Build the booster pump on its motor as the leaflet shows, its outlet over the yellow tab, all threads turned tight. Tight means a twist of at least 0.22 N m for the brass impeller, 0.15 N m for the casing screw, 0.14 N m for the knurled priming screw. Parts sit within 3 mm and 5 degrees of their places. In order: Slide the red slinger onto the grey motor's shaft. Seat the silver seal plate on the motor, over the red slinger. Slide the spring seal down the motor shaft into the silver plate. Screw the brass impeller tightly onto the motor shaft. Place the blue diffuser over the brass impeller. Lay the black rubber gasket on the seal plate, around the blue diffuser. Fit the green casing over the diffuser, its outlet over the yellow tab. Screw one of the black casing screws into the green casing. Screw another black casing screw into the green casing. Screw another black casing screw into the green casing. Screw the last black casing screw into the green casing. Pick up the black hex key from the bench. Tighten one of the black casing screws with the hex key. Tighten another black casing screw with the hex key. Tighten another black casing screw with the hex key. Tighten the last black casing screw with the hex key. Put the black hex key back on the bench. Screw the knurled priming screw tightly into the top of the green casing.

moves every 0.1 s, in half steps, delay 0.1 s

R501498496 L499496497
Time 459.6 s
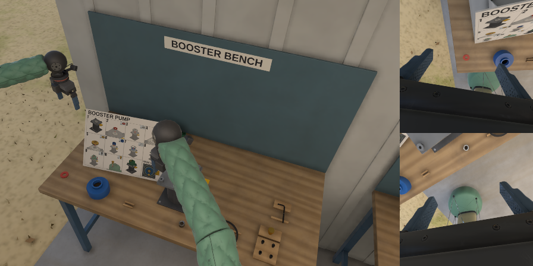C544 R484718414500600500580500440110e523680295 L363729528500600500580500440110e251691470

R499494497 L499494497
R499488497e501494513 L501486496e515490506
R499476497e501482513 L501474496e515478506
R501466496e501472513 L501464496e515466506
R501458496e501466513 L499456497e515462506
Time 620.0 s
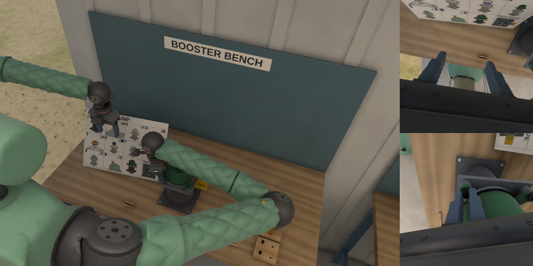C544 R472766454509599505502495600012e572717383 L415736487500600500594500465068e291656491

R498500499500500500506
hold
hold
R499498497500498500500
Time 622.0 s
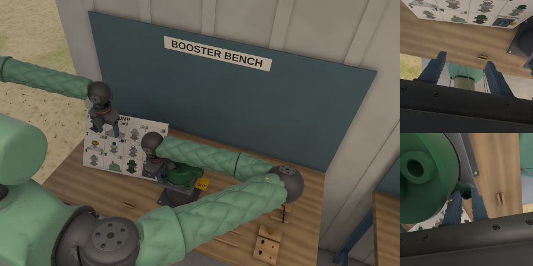C544 R472767454509599505464508407018e575692390 L415736487500600500593500465068e291656491

R499496497489392495500
R498496499489388495500
R499498497489388495500e495470514
R498498499491392496500
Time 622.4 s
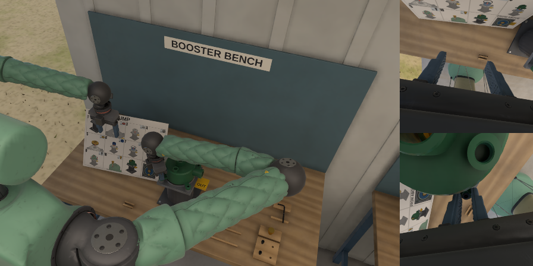C544 R472766454509599505542500409018e575686392 L415736487500600500594500465068e291656491

R498496499491390496500
R499496497489388495500e493474514
R501496498489388495500
R501498498489388495500e491466516
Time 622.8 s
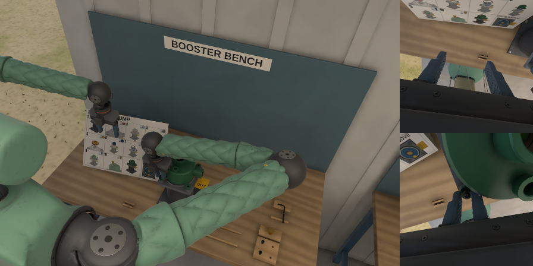C544 R472766454509599505594493467018e574679394 L415736487500600500594500465068e291656491

R499498497489390495500
R499496497492390494500
R499496497495426497500
R499498497497468498500
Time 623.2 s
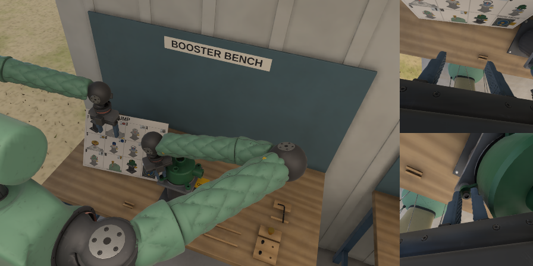C544 R472766454509599505590490542018e573673396 L415736487500600500593500465068e291657491

hold
R501498498500500500482
hold
hold
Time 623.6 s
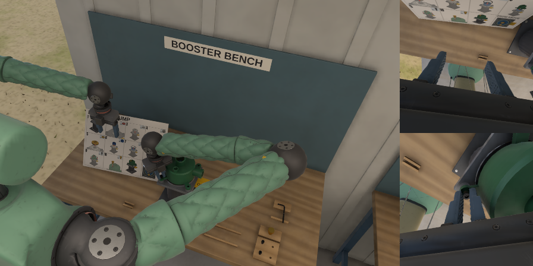C544 R472766454509599505587490548012e573672397 L415736487500600500594500465068e291657491

hold
R501498498500504500500
R501498498504538501500
R501498498508580503500e501522498
R501498498511604505500
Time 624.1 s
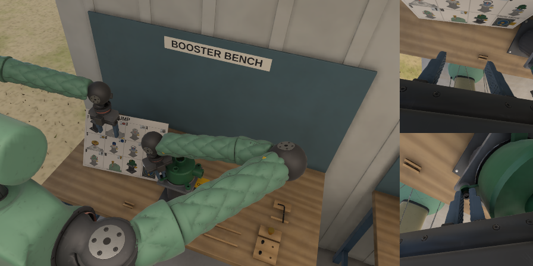C544 R472766454509599505591490539012e573673396 L415736487500600500594500465068e291657491

R501498498511608505500
R501498498511612505500e502534494
R499498497511612505500
R499498497511608505500
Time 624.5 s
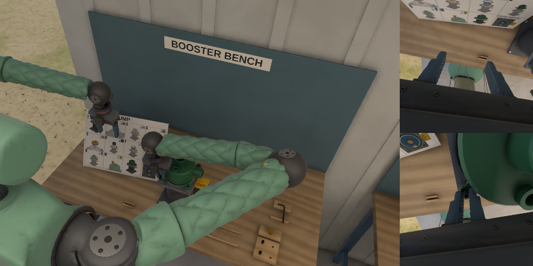C544 R472766454509599505593493463012e574679394 L415736487500600500594500465068e291656491

R499498497511612505500e502532494
R499498497511612505500
R499498497511610505500
R499498497511610505500
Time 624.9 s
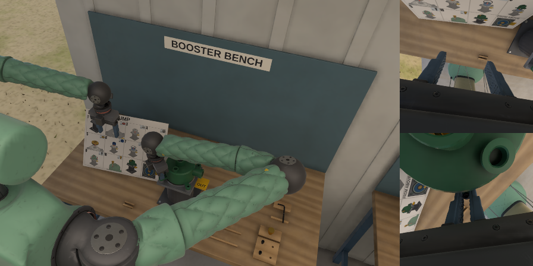C544 R472766454509599505538501408012e575685393 L415736487500600500594500465068e291656491

R499498497511610505500e499532494
R499498497511612505500
R499498497511608505500
R499498497511608505500e497532493
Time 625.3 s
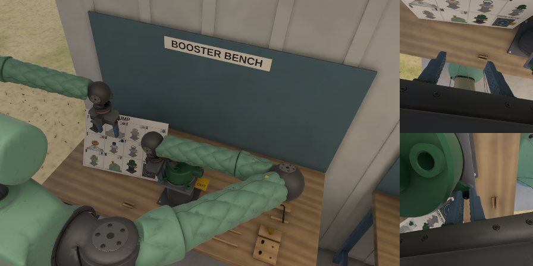C544 R472766454509599504460508409012e575692391 L415736487500600500594500465068e291656491

R499500497511612505500
R501500498512612503500
R501500498512610503500e497534493
R501500498511610505500
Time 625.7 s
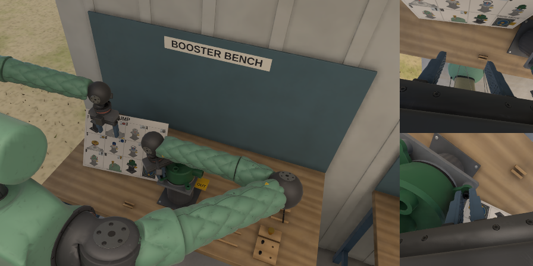C544 R472766454509599504407510466011e575699388 L415736487500600500594500465068e291656491

R501500498511610505500
R501500498509608504500
R501500498511612505500e491534496
R501500498511612505500
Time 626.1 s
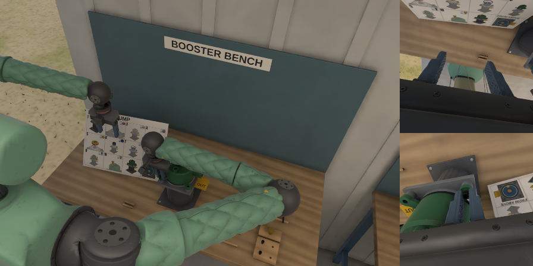C544 R472766454509599505410506543011e574706386 L415736487500600500594500465068e291656491

R501500498511610505500
R501500498509610504500
R501500498509606504500e488536497
R501502498508576503500
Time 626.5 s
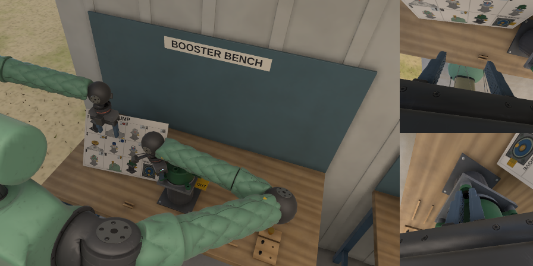C544 R472766454509599505469499595011e573713384 L415736487500600500594500465068e291656491

R501502498504534501500
hold
hold
R501502498500500500510
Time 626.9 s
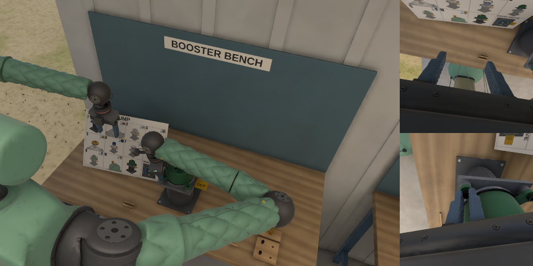C544 R472766454509599504502495600011e572716383 L415736487500600500594500465068e291656491

R501502498500498500507
R501502498501498498500
R499502497
R498498496500482500500
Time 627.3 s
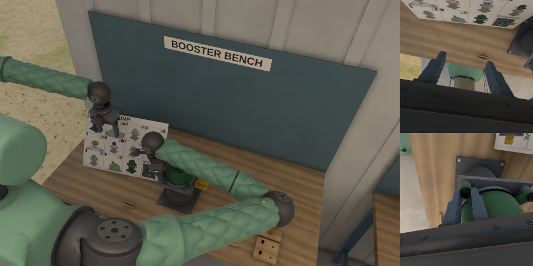C544 R472767454510599504502495600018e572716383 L415736487500600500594500465068e291656491

R499496497494442498500
R499496497491408496500e505466513
R498496499492390494500
R498496499492388494500
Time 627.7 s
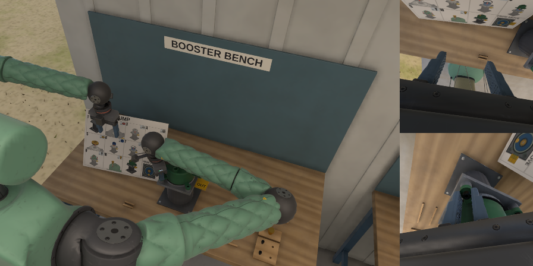C544 R472767454509599504457500590018e573713384 L415736487500600500594500465068e291656491

R501498498489388495500e503466514
R501498498489390495500
R501496498489388495500
R499496497489388495500e503466514
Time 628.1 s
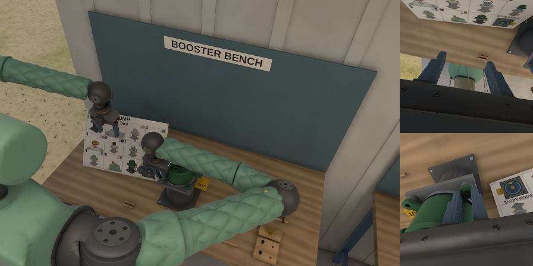C544 R472767454510599505406508532018e574705387 L415736487500600500594500465068e291656491

R499498497489390495500
R499498497491390496500
R499496497491388496500e499466512
R499496497489392495500
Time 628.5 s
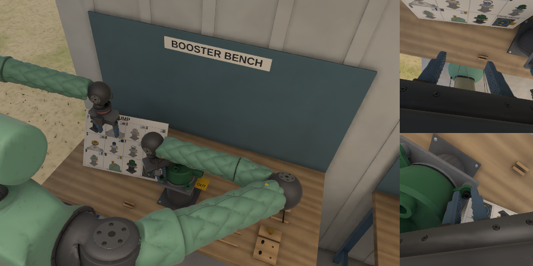C544 R472767454509599505412511453018e575699389 L415736487500600500594500465068e291656491

R498496499489390495500
R498498499489388495500e498474513
R499498497491386496500
R501496498491388496500e497468512
